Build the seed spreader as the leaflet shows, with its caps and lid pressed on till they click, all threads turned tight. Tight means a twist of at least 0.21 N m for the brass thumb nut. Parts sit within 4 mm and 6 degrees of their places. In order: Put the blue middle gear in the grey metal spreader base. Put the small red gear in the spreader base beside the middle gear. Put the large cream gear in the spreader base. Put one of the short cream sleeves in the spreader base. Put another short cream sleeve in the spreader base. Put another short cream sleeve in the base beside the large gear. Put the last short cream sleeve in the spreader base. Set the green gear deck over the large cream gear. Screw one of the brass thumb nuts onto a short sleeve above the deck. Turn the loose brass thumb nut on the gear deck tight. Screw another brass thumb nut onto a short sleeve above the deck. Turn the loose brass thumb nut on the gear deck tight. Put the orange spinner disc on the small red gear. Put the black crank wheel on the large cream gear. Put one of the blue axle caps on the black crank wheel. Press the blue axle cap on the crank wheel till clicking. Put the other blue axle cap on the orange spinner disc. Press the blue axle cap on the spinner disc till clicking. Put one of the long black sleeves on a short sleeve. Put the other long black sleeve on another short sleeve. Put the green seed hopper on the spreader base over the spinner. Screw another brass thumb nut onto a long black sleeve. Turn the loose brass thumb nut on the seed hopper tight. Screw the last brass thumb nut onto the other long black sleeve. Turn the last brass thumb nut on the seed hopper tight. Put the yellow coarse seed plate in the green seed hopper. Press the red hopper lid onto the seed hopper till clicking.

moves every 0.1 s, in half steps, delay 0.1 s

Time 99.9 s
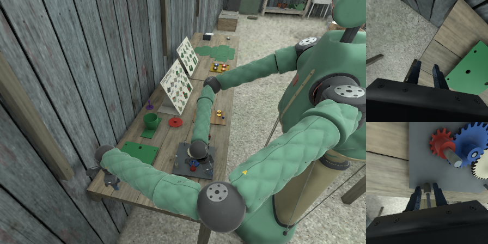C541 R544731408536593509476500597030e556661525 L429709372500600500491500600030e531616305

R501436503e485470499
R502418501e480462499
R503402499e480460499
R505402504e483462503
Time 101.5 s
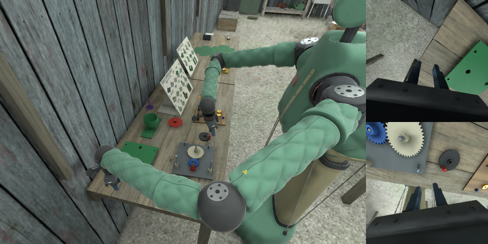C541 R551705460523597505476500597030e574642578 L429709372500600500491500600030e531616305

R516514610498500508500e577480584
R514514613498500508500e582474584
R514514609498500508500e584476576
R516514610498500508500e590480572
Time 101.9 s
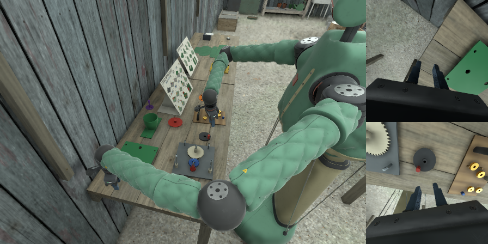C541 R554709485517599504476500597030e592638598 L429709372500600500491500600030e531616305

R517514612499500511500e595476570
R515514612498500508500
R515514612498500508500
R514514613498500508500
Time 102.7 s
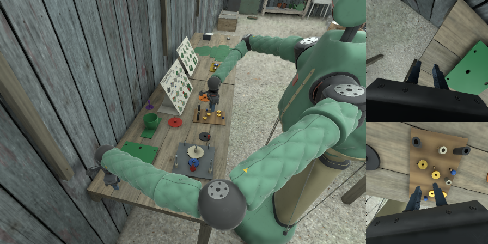C541 R559716532504600500476500597030e636626624 L429709373500600500491500600030e531616305

R509518564500500504500
R507524541500500504500
R503522521
R502516505
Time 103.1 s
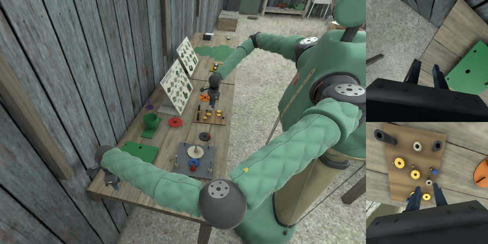C541 R561720546500600500476500597030e648623628 L429709373500600500491500600030e531616305

hold
R503500499
hold
hold
hold
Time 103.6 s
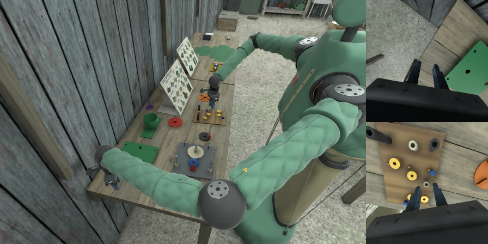C541 R561723547500600500476500597030e649624628 L429709373500600500491500600030e531616305

hold
R501498498
R502498496
hold
hold
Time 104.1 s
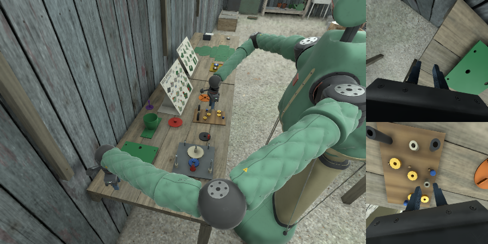C541 R561723546500600500476500597030e648624628 L429709373500600500491500600030e531616305

hold
R500510500
R500522500
R503528499
R503528499e479512492
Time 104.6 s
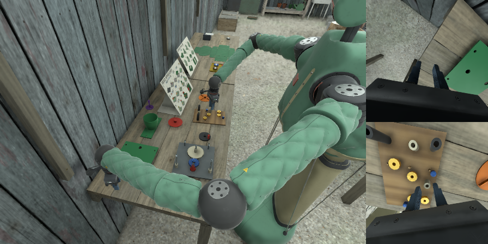C541 R561725546500600500476500597030e648625627 L429709373500600500491500600030e531616305

R502524501
R502516501
R503508499
hold
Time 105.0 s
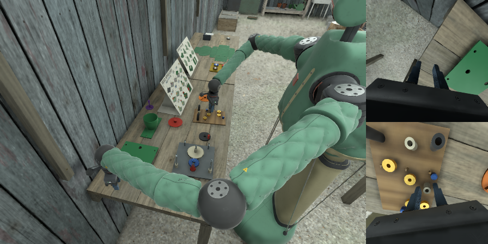C541 R561731547500600500476500597030e646627627 L429709373500600500491500600030e531616305

hold
R502498501500500500470
hold
hold
hold
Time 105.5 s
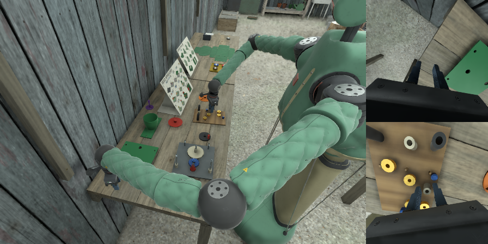C541 R561731546500600500476500597020e646627627 L429709373500600500491500600030e531616305

R503496499
R501482498
R499468493
R490458475
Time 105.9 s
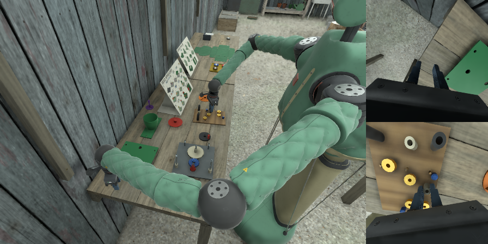C541 R561730546500600500476500597017e646627627 L429709373500600500491500600030e531616305

R476458453
R460466430
R449474411499500502500e401524466
R446482403e392528457
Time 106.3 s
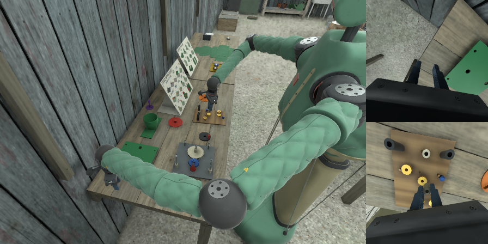C541 R556722537500600500476500597017e639628625 L429709372500600500491500600030e531616305

R446482403e394528453
R448480404499500502500e398528449
R449480407500500504500e402524446
R450480405e401524439
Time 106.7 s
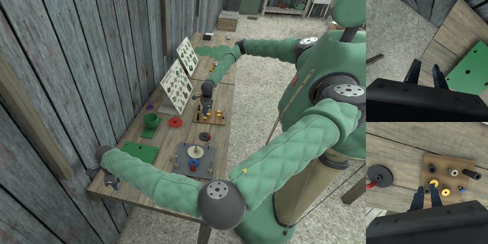C541 R544719517499600500476500597017e618633616 L429710373500600500491500600030e531616305

R449482407e404522436
R447482406499500502500e408518434
R447482406498500504500
R449480407
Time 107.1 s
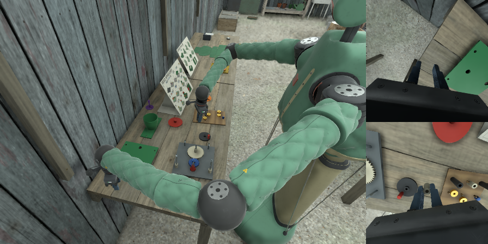C541 R532715497497600500476500597017e598637603 L429709372500600500491500600030e531616305

R449480407
R448482409499500502500e419510419
R449482407e423510416
R455482414498500504500e432508421
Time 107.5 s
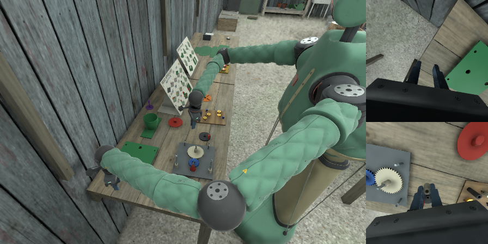C541 R521712477496600499476500597017e581639588 L429709372500600500491500600030e531616305

R460484426e443506429
R470492443
R479502461
R490510480
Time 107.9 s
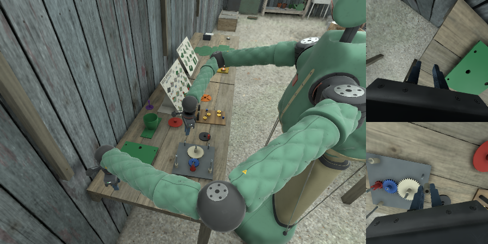C541 R512710460495600499476500597017e570640574 L429709372500600500491500600030e531616305

R497512492
hold
hold
hold
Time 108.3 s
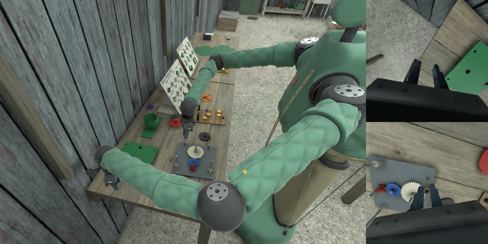C541 R510712457495600499476500597017e568642571 L429709372500600500491500600030e531616305

R502498501
hold
R503498504
hold
hold
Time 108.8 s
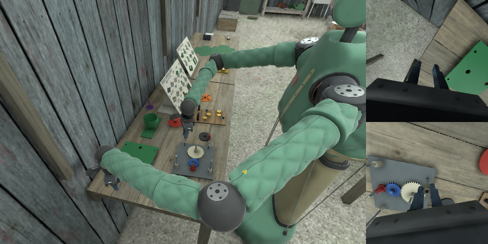C541 R510712458495600499476500597017e568642571 L429709372500600500491500600030e532616305

hold
R502508501
R501520503
R501524503
R502520501
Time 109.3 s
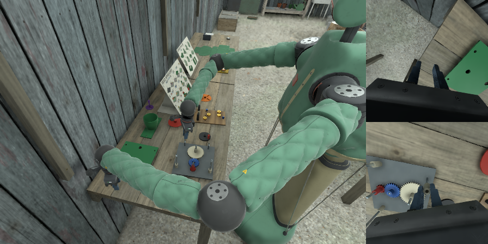C541 R510714458495600499476500597017e569643571 L429709372500600500491500600030e531616305

R504516500
R504516500
R504516502
R502516501
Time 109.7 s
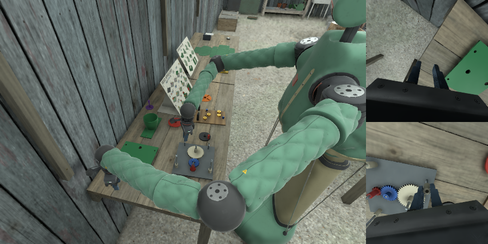C541 R510719458495600499476500597017e569646570 L429709372500600500491500600030e531616305

R502514501
R504512502
R504506502
hold
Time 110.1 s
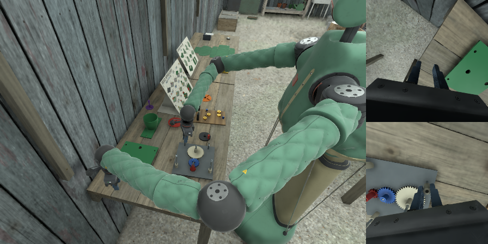C541 R510723458495600499476500597017e570647570 L429709372500600500491500600030e531616305

hold
R502502501503500495500
R502508501503500490500e484500477
R502520501502500492500
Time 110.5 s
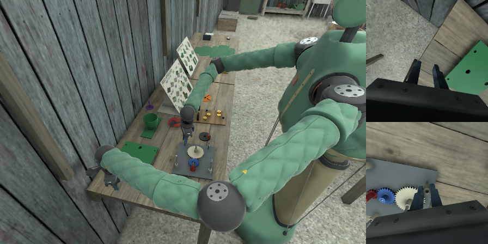C541 R510723458496600499476500597017e570648569 L429709372500600500491500600030e531616305

R501528503
R502526501
R502518501
R502508501
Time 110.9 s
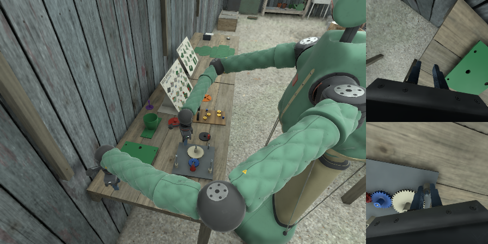C541 R509729458500600500476500597017e569649567 L429709372500600500491500600030e531616305

hold
hold
R504498502500500500513
hold
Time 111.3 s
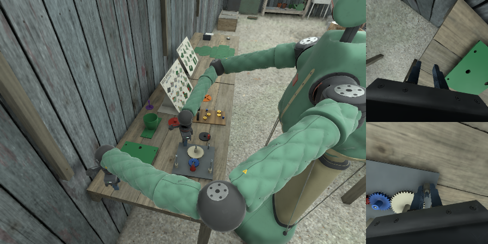C541 R509730458500600500476500597017e569650567 L429709372500600500491500600030e531616305

hold
hold
R502488501
R502474501
